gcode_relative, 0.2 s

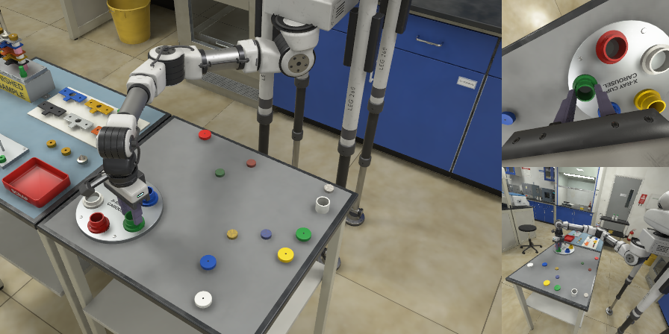R 851 -94 47, 1 0 -100, -18 -98 0, 35. Base. Camera 1393 579 972, -62 -39 -69, -53 85 0

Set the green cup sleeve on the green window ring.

G91 G1 X-0.3 Y0.4 Z0.0 A0.0 B0.0 C0.0 S48.4
